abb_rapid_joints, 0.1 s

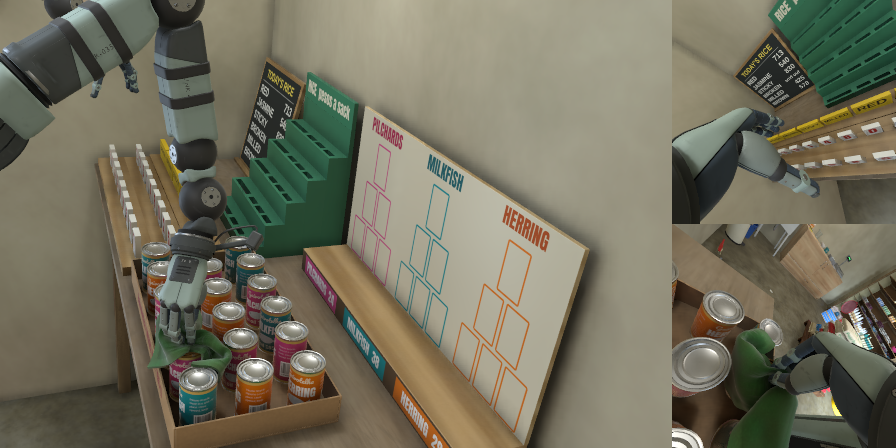R joints 129 12 -14 128 26 -24 125, 251 -400 111, 0 0 -100, -86 -51 1, 0, tips 11 31 105, 18 42 105, 2 43 107, -10 39 103. L joints 144 29 42 110 48 -2 -15, 538 177 307, 0 0 -100, -100 0 0, 81, tips 13 10 103, 18 -89 104, 3 -89 105, -11 -90 102. Torso joints 779. Base. Camera -260 -990 669, 75 52 -42, 61 -79 11
T_ROB_R: MoveAbsJ [129.3,12.1,-14.2,127.6,26.4,-23.9,124.7], vmax, fine, tool0;
T_ROB_R: g_MoveTo 0.0;
T_ROB_R: Set_thumb [11.0,30.7,104.7];
T_ROB_R: Set_index [18.3,41.6,105.4];
T_ROB_R: Set_middle [2.4,42.6,106.5];
T_ROB_R: Set_ring [-10.4,38.6,102.5];
T_ROB_L: MoveAbsJ [144.0,29.1,41.6,110.0,47.8,-1.6,-15.0], vmax, fine, tool0;
T_ROB_L: g_MoveTo 80.6;
T_ROB_L: Set_thumb [12.6,10.3,103.3];
T_ROB_L: Set_index [17.7,-89.0,104.3];
T_ROB_L: Set_middle [3.4,-89.5,105.3];
T_ROB_L: Set_ring [-10.6,-90.1,102.1];
Set_torso [778.8];
Set_base [0.0,0.0,0.0];

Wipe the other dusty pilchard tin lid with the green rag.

T_ROB_R: MoveAbsJ [129.4,13.2,-15.8,128.5,26.3,-22.2,123.4], vmax, fine, tool0;
T_ROB_R: Set_thumb [17.7,67.4,83.5];
T_ROB_R: Set_index [14.9,19.9,93.7];
T_ROB_R: Set_middle [4.8,28.9,98.4];
T_ROB_R: Set_ring [-10.4,39.3,102.5];
T_ROB_L: MoveAbsJ [144.0,29.0,41.6,110.0,47.8,-1.6,-14.9], vmax, fine, tool0;
Set_base [0.1,0.1,0.0];
